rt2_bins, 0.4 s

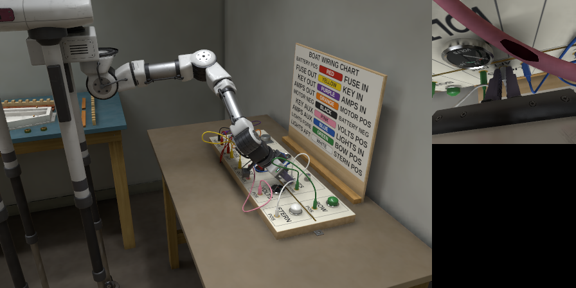R 790 -379 47, 69 -1 -73, 1 100 0, 10. Base. Camera 234 -1336 700, 27 86 -43, 95 -30 -1

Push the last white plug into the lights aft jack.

0 128 128 128 128 128 128 203 128 128 128
